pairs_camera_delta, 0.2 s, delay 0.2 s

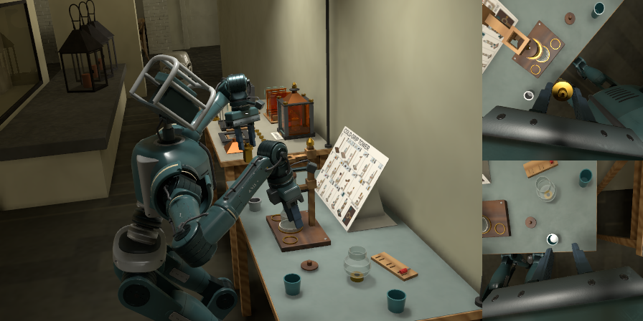R 145 160 1350, 32 86 41, 34 30 -89, 36. L 20 -53 1699, 17 97 20, -80 25 -55, 39. Base. Camera 897, -7 -93 -35

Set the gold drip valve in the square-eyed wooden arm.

R: position x=+0 y=+0 z=+0 | L: position x=+24 y=-31 z=-12 rotation rx=-1.6 ry=-24.4 rz=-9.5 grip=-39 | base forward=+0 left=+0 turn_left=+0.0
